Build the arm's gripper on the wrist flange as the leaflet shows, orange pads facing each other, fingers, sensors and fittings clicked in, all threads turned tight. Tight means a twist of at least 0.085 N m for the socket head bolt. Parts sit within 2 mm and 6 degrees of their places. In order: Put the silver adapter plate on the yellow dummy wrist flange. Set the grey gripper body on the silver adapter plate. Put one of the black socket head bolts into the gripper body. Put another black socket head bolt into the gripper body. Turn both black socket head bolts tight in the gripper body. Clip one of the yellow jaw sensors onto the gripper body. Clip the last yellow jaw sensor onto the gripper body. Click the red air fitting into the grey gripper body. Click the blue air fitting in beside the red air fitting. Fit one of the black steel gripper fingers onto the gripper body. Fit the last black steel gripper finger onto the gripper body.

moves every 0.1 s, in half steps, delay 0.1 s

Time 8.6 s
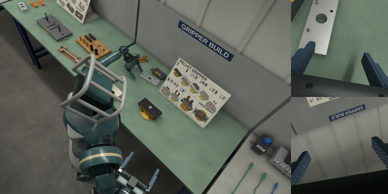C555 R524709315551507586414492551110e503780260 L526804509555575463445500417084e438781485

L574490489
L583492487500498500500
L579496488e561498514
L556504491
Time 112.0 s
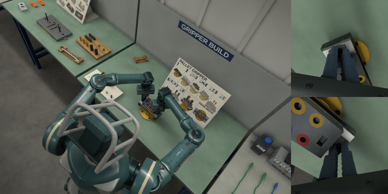C555 R558792420499600500600501499009e588733353 L533792447500600499600500503008e464724420

hold
hold
R497500500500490503510 L500500500499490498510
R497500500500476503504 L500500500499476498504
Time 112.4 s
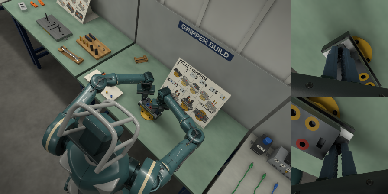C555 R558792420499600500600501497009e588733353 L533792447500600499600500500009e464724420

R501500502500448500500 L497500500502448499500
R501500502500420500500e500494500 L498500497503420500500
R506500501500402500500 L494500499500402500500
R507500502502392499500 L495500496500392500500e499484498
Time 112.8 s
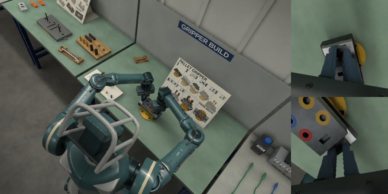C555 R558792420498600499591502542013e588733353 L532792446500600499589500545012e463722420

R505500506502388499500 L493498498500388500500
R504500505500390500500 L496500495500390500500
R501500504500402500500 L496500495500400500500
R501500504500420500500 L499500496500420500500
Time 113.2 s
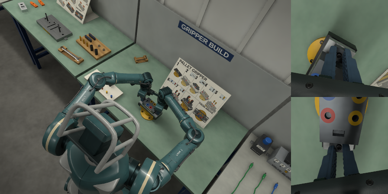C555 R559791421498600499531501595013e588733353 L531792445500600499527501596012e463719420

R501500502500452500500 L500500497500454500500
hold
hold
hold
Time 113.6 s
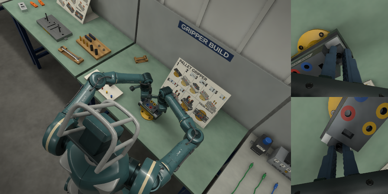C555 R559791422499600499502501600013e588734353 L531792445500600499499501600012e463718420

R497500500500510500487e500492500 L500500500500508500488
R497500500500524500500 L500500500500522500500
R499500498500550500500 L501500502498550501500
R498500497500580500500 L501500504498580501500
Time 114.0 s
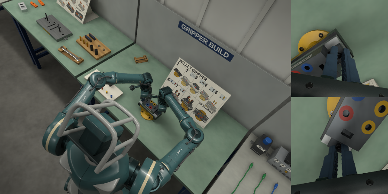C555 R559791421499600499515501599008e588733353 L531792445500600499512501599009e463719420

R495500496500600500500e504498495 L502500503499598498500
R495500496501610502500 L504500505499608498500
R493500498501612502500 L505500504499612498500
R493500498498612501500e500496500 L507500502500610500500
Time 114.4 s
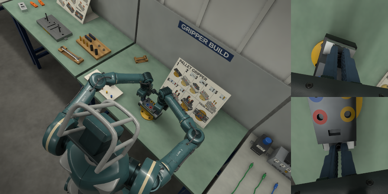C555 R559791420499600500579501562008e588733352 L532792446500600499577501564009e463722420

R492500499498600501500 L506500501500598500500
R493500500500580500500 L506500501499580498500
R494500499501546502500 L503500500499546498500
R496500501501516502500 L502500499500514500500
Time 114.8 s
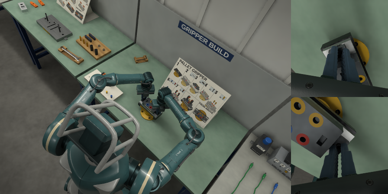C555 R558791420499600499600501499008e588733353 L533792447500600499600500502009e464724420

L500500500500502500500
hold
hold
R497500500500490500510 L500500500500490500510
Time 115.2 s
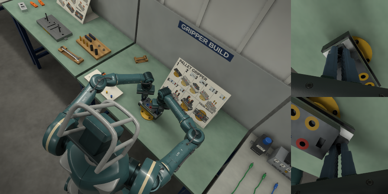C555 R558791420499600500600501496008e588733353 L533792447500600499600500500009e464724420

R498500501500476500505 L500500500500478500504
R500502500501448502500 L497500500500450500500
R501502502501420502500e502496499 L496500498500420500500
R504500502500402500500 L494500499500402500500
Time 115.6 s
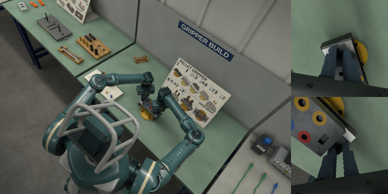C555 R558792420498600500594502533013e588733352 L532792446500600499593500536013e464723420

R505498504500394500500 L495500496500392500500e499482498
R505500504500388500500 L495500496500388500500
R504500505500390500500 L496500495500390500500
R502500506502402499500 L496500495500402500500
